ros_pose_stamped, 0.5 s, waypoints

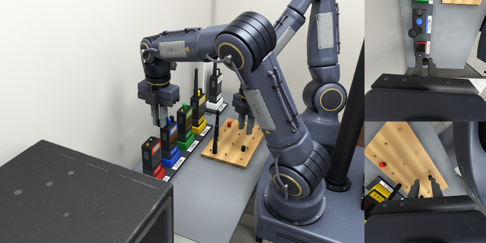R 287 -131 95, 0 0 -100, -86 51 0, 30. L 471 147 222, 0 0 -100, -100 5 0, 13. Base. Camera 17 915 763, 38 -77 -52, -89 -45 1
right_pose: {position: {x: 0.2869, y: -0.1308, z: 0.0945}, orientation: {x: 0.494, y: -0.869, z: 0.002, w: 0.000}}
right_gripper: {position: 0.0300}
left_pose: {position: {x: 0.4710, y: 0.1473, z: 0.2222}, orientation: {x: 0.690, y: -0.724, z: 0.000, w: 0.001}}
left_gripper: {position: 0.0131}
base: {forward: 0.0000, left: 0.0000, turn_left: 0.000}

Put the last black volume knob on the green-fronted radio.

right_pose: {position: {x: 0.2798, y: -0.1083, z: 0.0630}, orientation: {x: 0.574, y: -0.819, z: -0.001, w: -0.001}}
left_pose: {position: {x: 0.4895, y: 0.1521, z: 0.1985}, orientation: {x: 0.708, y: -0.707, z: 0.001, w: 0.000}}
left_gripper: {position: 0.0000}
base: {forward: -0.0004, left: 0.0005, turn_left: 0.000}
